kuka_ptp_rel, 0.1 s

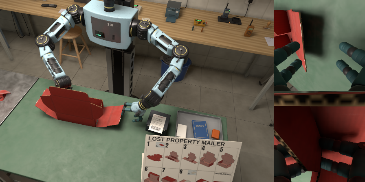R joints 70 22 -91 76 64 -76 -40, 541 -99 826, 16 -7 -99, -13 99 -9, 0, tips 19 -8 107, 19 6 107, -19 6 104, -19 -8 105. L joints 77 70 -96 88 120 -61 -78, 483 296 894, 7 -54 -84, -11 83 -55, 64, tips 19 41 124, 19 -40 124, -19 -40 124, -19 40 124. Torso joints 716. Base. Camera 1155 529 1882, -65 -19 -74, -33 94 5

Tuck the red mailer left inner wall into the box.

R: GRIP(0.3)
L: PTP_REL {A1 -0.18, A2 -1.05, A3 -1.09, A4 -0.48, A5 -1.64, A6 1.04, A7 0.88}
L: GRIP(70.9)
